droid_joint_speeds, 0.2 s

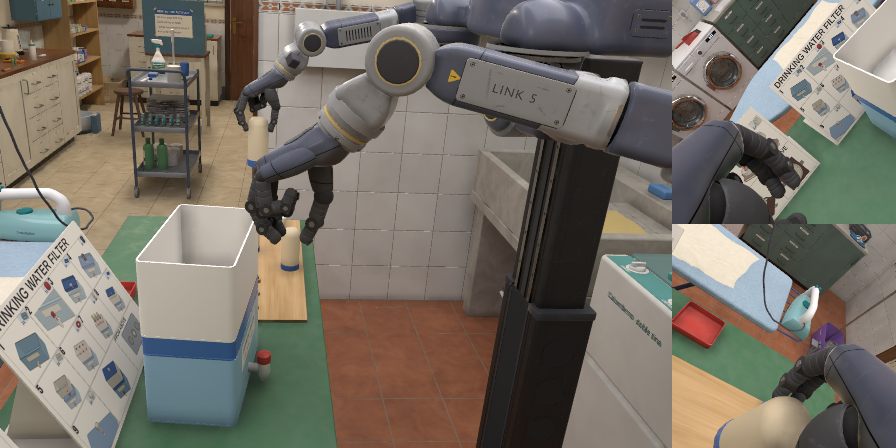R joints 94 104 -100 101 91 -41 17, 445 -459 418, 1 -1 -100, 99 -13 1, 42, tips 14 18 124, 23 74 125, 6 76 125, -10 42 56, -22 42 50. L joints 98 93 -77 118 98 -63 1, 390 323 471, 0 -1 -100, -94 35 0, 20, tips 15 -30 124, 24 -65 126, 6 -65 126, -10 -40 66, -21 -39 59. Torso joints 820. Base. Camera 418 972 740, -11 -92 -37, -99 10 6

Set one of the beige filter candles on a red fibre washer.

[-0.29, -0.03, 0.15, 0.39, -0.41, -0.17, 0.55, 0.72, 0.000, 0.000, 0.000, 0.000, 0.000, 0.000, 0.000, 0.000, 0.000, 0.000, 0.000, 0.000, 0.000, 0.000, 0.000, 0.02, -0.01, -0.01, 0.02, -0.01, 0.01, 0.00, 0.79, 0.000, 0.000, 0.000, 0.000, 0.000, 0.000, 0.000, 0.000, 0.000, 0.000, 0.000, 0.000, 0.000, 0.000, 0.000, 0.005, 0.000, 0.000, 0.00]
